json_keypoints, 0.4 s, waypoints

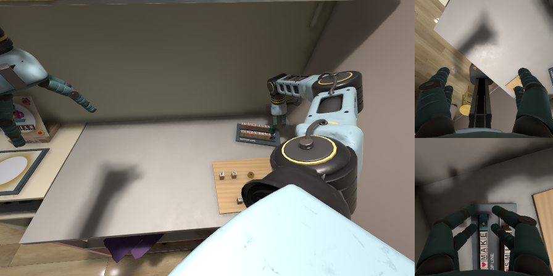R 244 -737 885, -26 -16 -95, -52 85 0, 26, tips 19 -21 131, 19 21 131, -19 21 131, -19 -21 131. L 513 -31 1225, 0 0 -100, 0 -100 0, 112, tips 19 66 131, 19 -66 131, -19 -66 131, -19 66 131. Base. Camera 106 -61 1457, 44 -48 -76, -74 -68 0
{"right": {"points": [275.7, -717.7, 999.1, 256.4, -757.1, 885.0, 232.1, -717.8, 884.9], "thumb": [18.6, -21.2, 131.0], "index": [18.6, 21.2, 131.1], "middle": [-18.6, 20.5, 130.9], "ring": [-18.6, -20.7, 130.7]}, "left": {"points": [513.7, -31.3, 1345.1, 513.4, -96.9, 1225.0, 513.4, 34.8, 1225.3], "thumb": [18.6, 66.1, 131.0], "index": [18.6, -66.1, 131.0], "middle": [-18.6, -66.1, 131.0], "ring": [-18.6, 66.1, 131.0]}, "base": [0.0, 0.0, 0.000]}

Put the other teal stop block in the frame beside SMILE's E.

{"right": {"points": [249.5, -567.2, 1002.6, 206.2, -616.9, 899.7, 184.4, -576.3, 899.6], "thumb": [18.6, -21.3, 131.0], "index": [18.6, 21.3, 131.0], "middle": [-18.6, 20.9, 131.0], "ring": [-18.6, -21.1, 130.8]}, "left": {"points": [513.4, -30.9, 1345.2, 513.2, -96.6, 1225.1, 513.2, 35.1, 1225.3]}, "base": [0.1, 0.0, 0.000]}
